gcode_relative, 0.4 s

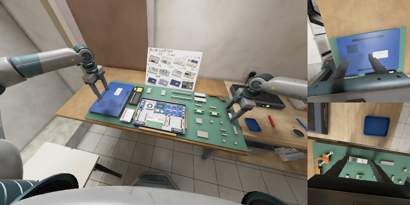R 564 -475 33, 0 0 -100, -99 14 0, 92. L 606 381 119, 0 0 -100, 99 -15 0, 76. Base. Camera 133 5 600, 65 5 -76, 8 -100 0

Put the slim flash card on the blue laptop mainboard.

T1 G91 G1 X-0.3 Y0.1 Z-0.4 A0.0 B0.0 C0.0 S77.1
